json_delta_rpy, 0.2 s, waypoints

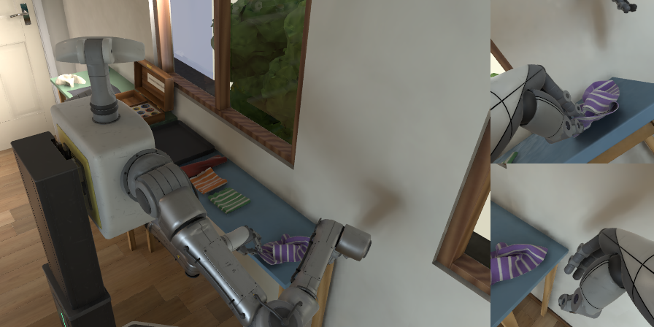R 546 -397 152, -9 33 -94, 96 26 0, 32, tips 15 27 134, 26 75 135, 7 75 135, -11 43 71. L 447 -155 45, 63 -6 -77, -77 8 -63, 0, tips 17 -41 135, 26 -53 135, 6 -51 135, -11 -46 60. Base. Camera -281 -977 1137, 52 65 -56, 79 -61 3

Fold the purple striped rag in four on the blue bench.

{"right": {"position": {"x": 0.1, "y": 0.0, "z": -0.2}, "thumb": {"thumb_x": 0.3, "thumb_y": 0.1, "thumb_z": -0.1}, "index": {"index_x": 0.0, "index_y": 0.1, "index_z": 0.0}, "middle": {"middle_x": 0.0, "middle_y": 0.1, "middle_z": 0.0}, "ring": {"ring_x": 0.0, "ring_y": 0.6, "ring_z": 0.1}}, "left": {"position": {"x": 8.8, "y": 5.0, "z": 16.5}, "rotation": {"roll": 0.5, "pitch": 2.6, "yaw": -1.3}, "thumb": {"thumb_x": 1.8, "thumb_y": -14.2, "thumb_z": -4.6}, "index": {"index_x": -2.8, "index_y": 7.8, "index_z": -3.0}, "middle": {"middle_x": -0.5, "middle_y": 5.4, "middle_z": -3.0}, "ring": {"ring_x": 0.1, "ring_y": 0.0, "ring_z": -0.1}}, "base": {"forward": 0.0, "left": -0.1, "turn_left": 0.0}}
